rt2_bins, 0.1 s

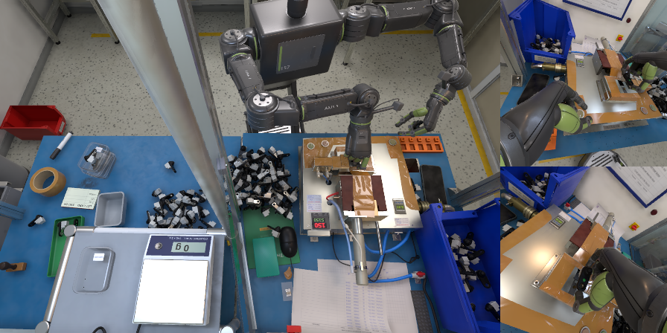R 480 98 150, -6 6 -100, 97 -22 -7, 34, tips 15 13 111, 16 79 110, 6 45 64, -10 41 57, -22 41 52. L 417 289 153, -17 -74 -66, -99 9 14, 6, tips 15 -32 125, 16 -62 126, 6 -43 74, -10 -40 66, -21 -39 59. Base. Camera 813 -326 1014, -41 7 -91, 24 97 -3

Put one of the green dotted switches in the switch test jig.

0 127 128 126 127 127 127 205 128 128 128 128 128 128 128 128 128 128 128 128 128 128 128 128 128 128 128 128 128 240 128 128 128 128 128 128 128 128 128 128 128 128 128 128 128 128 128 128
